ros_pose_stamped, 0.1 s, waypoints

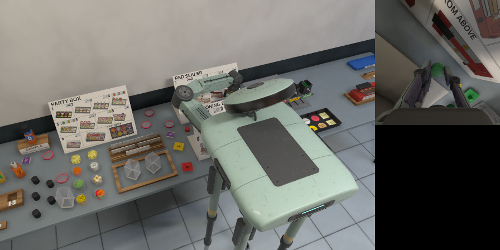R 647 -212 852, 2 1 -100, 70 -71 1, 28. Base. Camera -504 507 2107, 65 -25 -72, -36 -93 0
pose: {position: {x: 0.6467, y: -0.2121, z: 0.8517}, orientation: {x: 0.926, y: 0.378, z: 0.009, w: 0.001}}
gripper: {position: 0.0284}
base: {forward: 0.0000, left: 0.0000, turn_left: 0.000}

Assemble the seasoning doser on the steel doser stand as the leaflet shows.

pose: {position: {x: 0.6622, y: -0.2617, z: 0.8975}, orientation: {x: 0.934, y: 0.345, z: 0.086, w: -0.029}}
gripper: {position: 0.0263}
base: {forward: 0.0000, left: 0.0005, turn_left: 0.000}
